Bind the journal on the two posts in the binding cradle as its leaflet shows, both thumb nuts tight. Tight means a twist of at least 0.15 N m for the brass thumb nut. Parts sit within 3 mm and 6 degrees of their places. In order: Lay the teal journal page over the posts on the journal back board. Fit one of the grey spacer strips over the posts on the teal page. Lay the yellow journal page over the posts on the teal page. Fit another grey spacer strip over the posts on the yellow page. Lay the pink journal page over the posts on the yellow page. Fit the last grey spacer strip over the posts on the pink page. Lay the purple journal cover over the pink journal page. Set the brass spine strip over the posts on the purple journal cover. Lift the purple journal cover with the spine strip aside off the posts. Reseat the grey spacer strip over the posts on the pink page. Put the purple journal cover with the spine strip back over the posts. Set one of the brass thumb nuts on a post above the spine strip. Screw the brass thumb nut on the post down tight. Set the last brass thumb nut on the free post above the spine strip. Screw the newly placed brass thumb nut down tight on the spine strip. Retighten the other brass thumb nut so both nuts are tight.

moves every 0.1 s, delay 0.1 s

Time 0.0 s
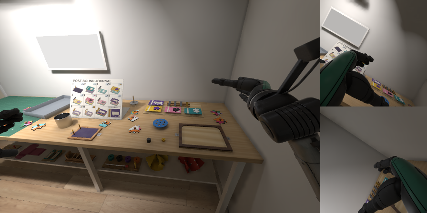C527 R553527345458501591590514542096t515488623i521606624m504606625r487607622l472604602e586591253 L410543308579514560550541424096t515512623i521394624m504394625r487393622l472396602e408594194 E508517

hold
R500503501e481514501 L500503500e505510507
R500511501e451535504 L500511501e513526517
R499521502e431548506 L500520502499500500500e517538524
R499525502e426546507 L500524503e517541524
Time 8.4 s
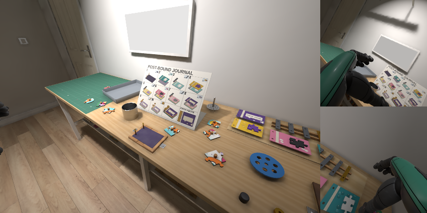C531 R664563325512599512561483577094t515494625i521602626m504604625r488603622l472602603e624539219 L406542299578514561552541425096t515512623i521394624m504394625r487393622l472396602e415604200 E508517

R500551500495500505500
R501551500495500505500
R501548500496500505500
R500539501497500504500
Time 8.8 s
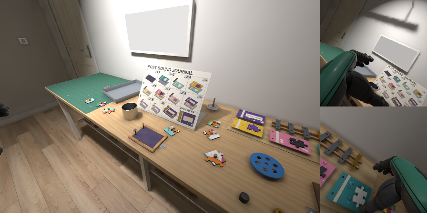C531 R664584325505600505562493578095t515492624i521601626m504603625r488603622l472602603e623542221 L406542299578514561552541425096t515512623i521394624m504394625r487393622l472396602e415604200 E508517

R500529500497500503500
R500519500
R500512499499500501500
R500505500
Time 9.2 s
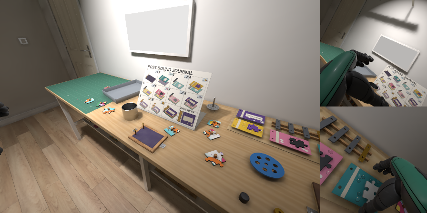C531 R663598325500600500562500578096t515491624i521601626m504603625r488603622l472602603e622545224 L406542299578514561552541425096t515512623i521394624m504394625r487393622l472396602e415604200 E508517

hold
R500500500
hold
R500501500e500496500
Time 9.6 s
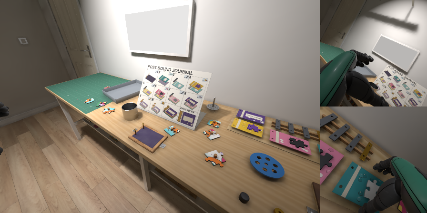C531 R663599325499600500562500579096t515491624i521601626m504603625r488603622l472602603e622545225 L406542299578514561552541425096t515512623i521394624m504394625r487393622l472396602e415604200 E508517

R498505501
R497510502501499499500
R496514502501499499500
R498514501
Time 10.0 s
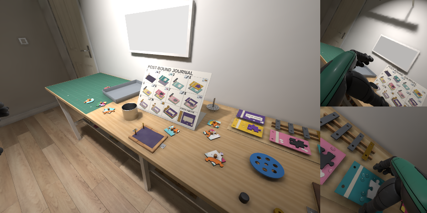C531 R663602326500600501561499579096t515491624i521601626m504603625r488603622l472602603e622545225 L406542299578514561552541425096t515512623i521394624m504394625r487393622l472396602e415604200 E508517

R499511501
R500508500
hold
hold
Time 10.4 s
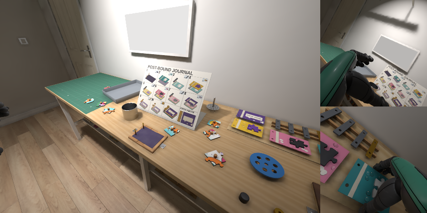C531 R662607326500600501561499579096t515491624i521601626m504603625r488603622l472602603e622546225 L406542299578514561552541425096t515512623i521394624m504394625r487393622l472396602e415604200 E508517

hold
R500500500
Rt500505501i500500499m500497500r500497500l500501500
Rt500507501i500495500m500495500r500495500l500497502
Rt500506500i500493499m500495500r500495500l500493503
Rt499500500i500504499m500495500r500495500l500496502
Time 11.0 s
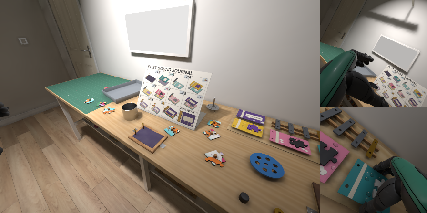C531 R662607326500600501561499579089t515495624i521598627m504599625r488599622l472601604e622546225 L406542299578514561552541425096t515512623i521394624m504394625r487393622l472396602e415604200 E508517

Rt500505501i500504499m500499500r500498500l500498501
Rt500515502i500499501m500498500
Rt501525502i500490502m500496500r500498500
Rt500524501i500490502m500493500r500496501
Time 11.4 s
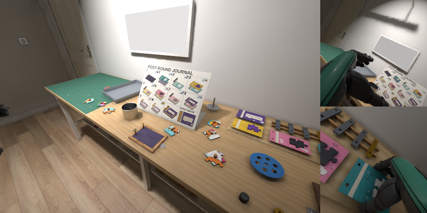C531 R662607326500600501561499579087t516498625i521600626m504599625r487598621l472597606e622546225 L406542299578514561552541425096t515512623i521394624m504394625r487393622l472396602e415604200 E508517

Ri500490502m500491500r500495501l500499501
Rt499523500m500490500r500494501
Rr501495501
hold
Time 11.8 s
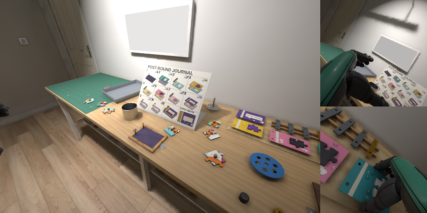C531 R662607326500600501561499579085t516499625i521599626m504598625r487598622l472594607e622546225 L406542299578514561552541425096t515512623i521394624m504394625r487393622l472396602e415604200 E508517

hold
R500488500
R498477501
R490468508
R479468516500501500500
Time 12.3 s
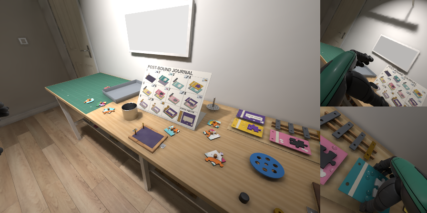C531 R662602326500600501561499579085t516499625i521600626m504598625r488598622l472594607e622545225 L406542299578514561552541425096t515512623i521394624m504394625r487393622l472396602e415604200 E508517

R467476525500502500500
R459487531500503500500
R453495532
R451496530500502500500e492501526
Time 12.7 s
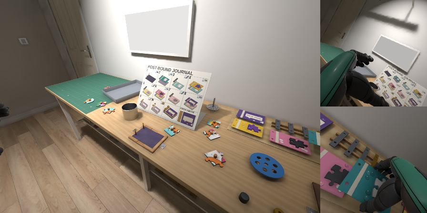C531 R650593335500600501564499577085t516499625i521600626m504598625r488598622l472594607e621545231 L406542299578514561552541425096t515512623i521394624m504394625r487393622l472396602e415604200 E508517

R450497527500503500500t498522500m501491500r500497500e491500526
R449498525500503500500e490501526
R448500522499502500500e488502526
R447499520499502500500
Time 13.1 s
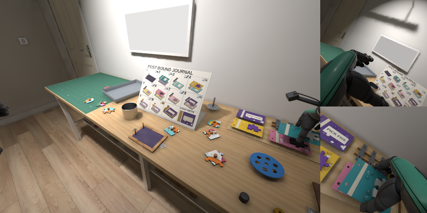C531 R629591347500600501566499575085t515499625i521600626m504598625r488598622l472594607e617545241 L406542299578514561552541425096t515512623i521394624m504394625r487393622l472396602e415604200 E508517

R446499517500503500500t500522501i499490502r500495501
R445501514500503500500
R444500512500502500500
R444500510500502500500e483500524
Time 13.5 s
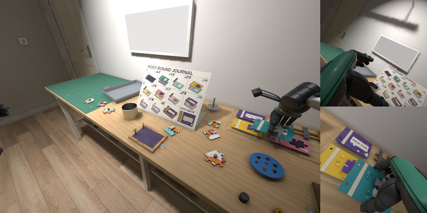C531 R606591354500600501569499572085t515499625i521599626m504598625r488598622l472594607e611547252 L406542299578514561552541425096t515512623i521394624m504394625r487393622l472396602e415604200 E508517

R444499506500503500500e482499523
R443499503500503500500e480500523
R443498500500502500500e479501522
R444499497499502500500e478502521
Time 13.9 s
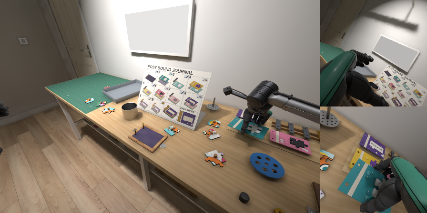C531 R582591356500600501572499569085t515498625i521599626m504598625r488598622l472595607e603547261 L406542299578514561552541425096t515512623i521394624m504394625r487393622l472396602e415604200 E508517

R444498495499503500500e477502520
R444497492500503500500e476501520
R444496489500502500500e476501518
R445495487500502500500e475501517
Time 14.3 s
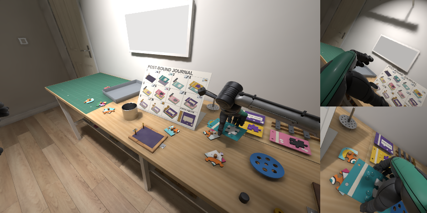C531 R559591354500600500575499566085t515498625i521599626m504598625r488598622l472595607e594548269 L406542299578514561552541425096t515512623i521394624m504394625r487393622l472396602e415604200 E508517

R447494485499503501500e474500516
R449494483499503501500e473500515
R457494484500502500500t501523501r499496500e476500512
R467495487500501500500e481500509
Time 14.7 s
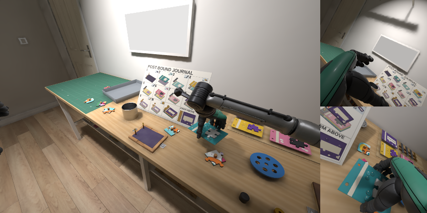C531 R536588347500600500577500563085t515498625i521599626m504598625r488598622l472595607e583548276 L406542299578514561552541425096t515512623i521394624m504394625r487393622l472396602e415604200 E508517

R479497491e487497506
R487498495499501500500e492495504
R494498497e496495502
hold
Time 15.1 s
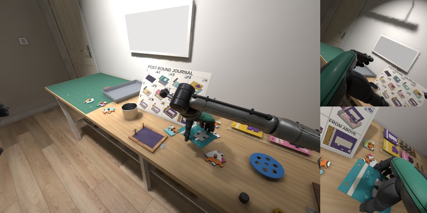C531 R526587343500600500578500562085t516499625i521599626m504598625r487597621l472595607e577547279 L406542299578514561552541425096t515512623i521394624m504394625r487393622l472396602e415604200 E508517

hold
hold
Rr501495501 B501500501
B504502510
B509505527
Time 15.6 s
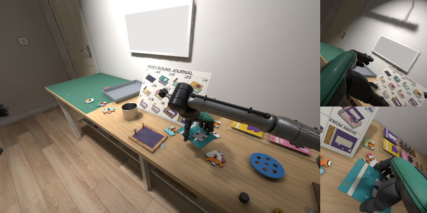C531 R525587343500600500579500562085t516499625i521599626m504598625r487597621l472595607e577547279 L406542299578514561552541425096t515512623i521394624m504394625r487393622l472396602e415604200 E508517

B514507545
B518509557
Rt499523500i500491502r500496500 B520511562
B520511559
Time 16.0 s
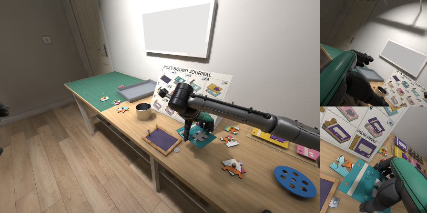C531 R527588345500600500578500563085t516498625i521599626m504598625r488597622l472595607e579547282 L408542300577514562552541425096t515512623i521394624m504394625r487393622l472396602e419604202 E508517

B516508550
B511505534
R502499498501500500500 B505502515
R502498498
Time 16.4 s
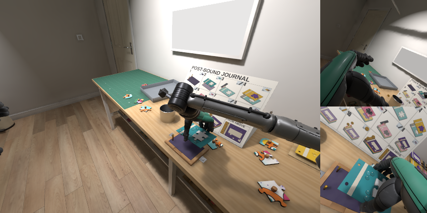C531 R529588343500600499579500562085t516499625i521600626m504598625r487597621l472595607e580547279 L409543300578514561551541425096t515512623i521394624m504394625r487393622l472396602e418604201 E508517

R501499499
Rt498522501i500490502r500495501
hold
hold
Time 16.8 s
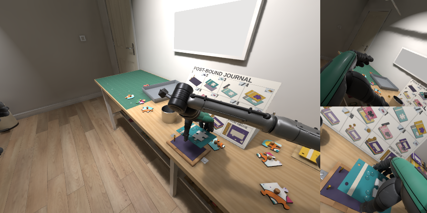C531 R530587343500600500579500561085t516499625i521600626m504598625r487597621l472595607e580547279 L409542301579514560551541424096t515512623i521394624m504394625r487393622l472396602e418604202 E508517

hold
R500500499
R499506500
R497513501
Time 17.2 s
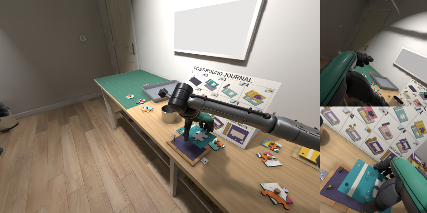C531 R530588343500600500579500561085t515498625i521599626m504597625r487597622l472595607e580547279 L410542300579514560551541424096t515512623i521394624m504394625r487393622l472396602e418604202 E508517

R496516501500499500500
R497514501
R498511500
R498508500
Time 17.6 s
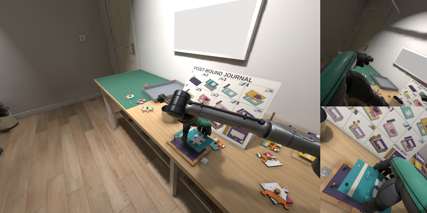C531 R528593343500600500579500562085t515498625i521599626m504597625r487597622l472595607e579550279 L410542300579514560551541424096t515512623i521394624m504394625r487393622l472396602e418604202 E508517

R499504500
hold
Rt500523501i500492502
hold
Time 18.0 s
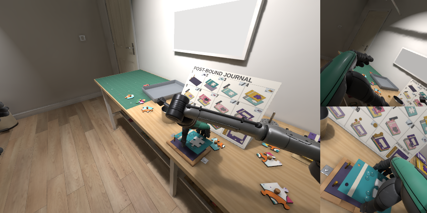C531 R528596343500600500579500562085t515498625i521599626m504597625r487597622l472595607e579551279 L410542300579514560551541424096t515512623i521394624m504394625r487393622l472396602e418604202 E508517

hold
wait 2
R499499500
hold
hold
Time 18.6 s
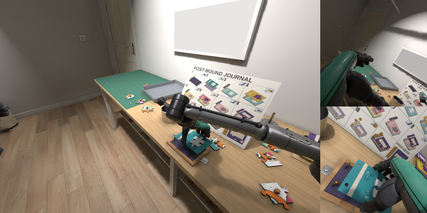C531 R528596343500600500579500562085t515498625i521599626m504597625r487597622l472595607e579551279 L410542300579514560551541424096t515512623i521394624m504394625r487393622l472396602e418604202 E508517

hold
R498501503502499502500
R496502505504498504500t501523501
R495503506505497504500
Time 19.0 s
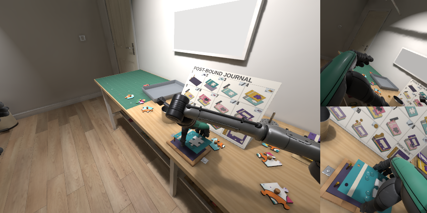C531 R527596344498600502578500562085t515498625i521599626m504597625r487597622l472595607e579551279 L410542300579514560551541424096t515512623i521394624m504394625r487393622l472396602e418604202 E508517

R495504506504497504500
R496503505503498503500
R498502503503499503500
hold
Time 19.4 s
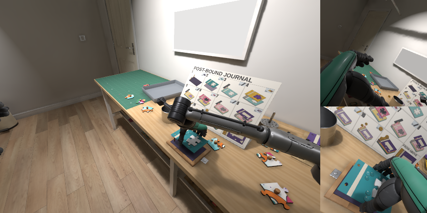C531 R525597347493600507576500565085t516498625i521599626m504597625r487597622l472595607e580553278 L410542300579514560551541424096t515512623i521394624m504394625r487393622l472396602e418604202 E508517

R500500500
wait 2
R500500500
R500501500
R500503500
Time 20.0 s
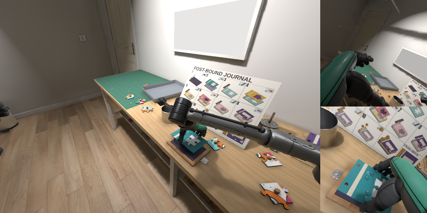C531 R525597347492599508576501565085t516498625i521599626m504597625r487597622l472595607e581553278 L410542300579514560551541424096t515512623i521394624m504394625r487393622l472396602e418604202 E508517

R500505500
R500505500
R500505500
R500506499
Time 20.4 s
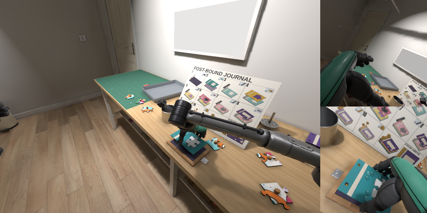C531 R525599347492599508576501565085t516498625i521599626m504597625r487597622l472595607e580554278 L410542300579514560551541424096t515512623i521394624m504394625r487393622l472396602e418604202 E508517

R500507499
R500506500
R500505500
R500505500e500498500
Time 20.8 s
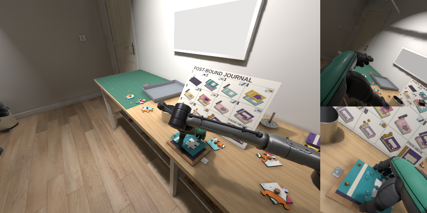C531 R525602347492599508576501565085t516498625i521599626m504597625r487597622l472595607e580555277 L410542300579514560551541424096t515512623i521394624m504394625r487393622l472396602e418604202 E508517

R500505500
R500505500
R500506499
R500505499
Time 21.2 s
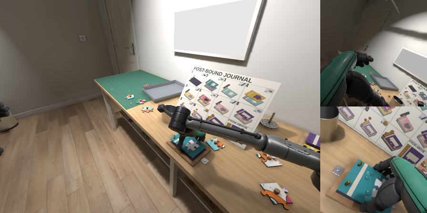C531 R525605347492599508576501565085t516498625i521599626m504597625r487597622l472595607e580555277 L410543301579514560551541424096t515512623i521394624m504394625r487393622l472396602e418604202 E508517

R500505500
R500505500t499523501
R500504500
R500500500
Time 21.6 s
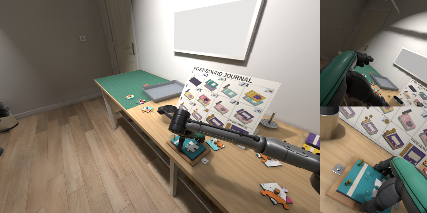C531 R525607347492599509576500565085t516498625i521599626m504597625r487597622l472595607e580556277 L410543300579514560551541424096t515512623i521394624m504394625r487393622l472396602e418604202 E508517

R500499500
hold
hold
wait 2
Rt499518501i499494501m500493500r501497500
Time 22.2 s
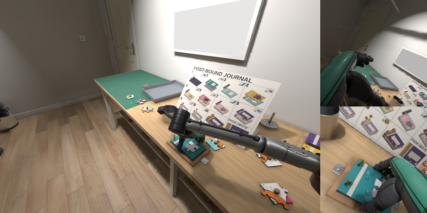C531 R525607347492599508576501565085t516498625i521599626m504597625r487597622l472595607e580556277 L410543300579514560551541424096t515512623i521394624m504394625r487393622l472396602e418604202 E508517

Rt499507501i500498501m500497501r500499500l500501500
Rt500499500i500501500m500501500r500501500
Rt500499500i500502500
Rt500499500m500502499r500502500l500502499
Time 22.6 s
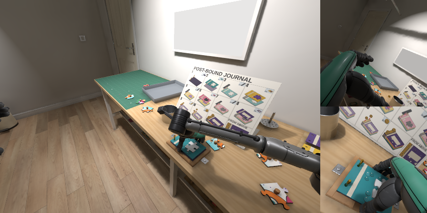C531 R525607347492599508576501565087t515496625i521599626m504598626r488597622l472595607e580556277 L410543300579514560551541424096t515512623i521394624m504394625r487393622l472396602e418604202 E508517

Rm500502500r500503500
Rr500502500
Rt500498500i500502500m500503500r500504500l500502499
Rt500497500i500503499l500506497
